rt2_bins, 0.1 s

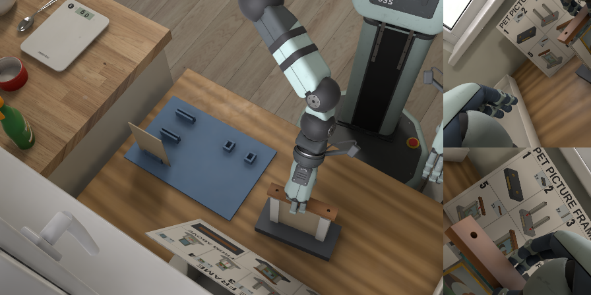R 597 -51 207, 1 0 -100, 100 2 1, 23, tips 13 21 104, 20 57 105, 5 57 105, -9 36 47. L 436 172 302, 0 0 -100, -100 0 0, 81, tips 13 10 103, 18 -89 104, 3 -89 105, -11 -90 102. Base. Camera 1041 47 1311, -40 -26 -88, -42 91 -8

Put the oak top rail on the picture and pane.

0 128 128 126 128 128 128 229 128 128 128 128 128 128 128 128 128 128 128 128 128 128 128 128 128 128 0 128 128 128 128 128 128 128 128 128 128 128 128 128 128 128
